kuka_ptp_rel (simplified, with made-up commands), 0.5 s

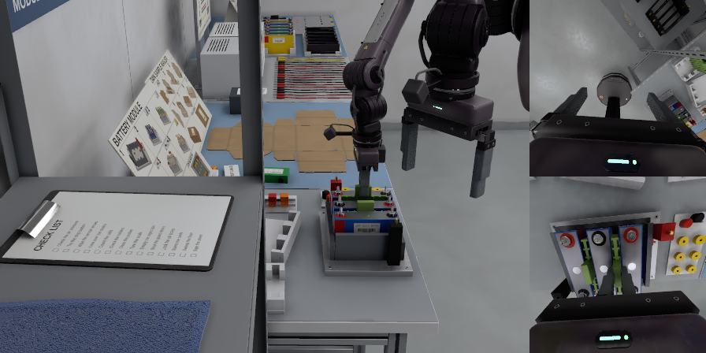R joints 70 112 -119 122 -44 -16 -49, 177 -454 137, 0 0 -100, -65 -76 0, 12. L joints 121 5 -112 78 -78 34 161, 512 -5 438, 0 0 -100, 0 -100 0, 110. Torso joints 916. Base. Camera 1227 492 829, -56 -71 -42, -78 62 -2

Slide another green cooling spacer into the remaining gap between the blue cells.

R: PTP_REL {A1 -0.56, A2 -2.36, A3 -2.10, A4 -1.80, A5 2.98, A6 -0.21, A7 -0.04}
R: GRIP(6.8)
L: PTP_REL {A1 0.02, A2 0.04, A3 0.04, A4 0.09, A5 -0.01, A6 -0.02, A7 0.05}
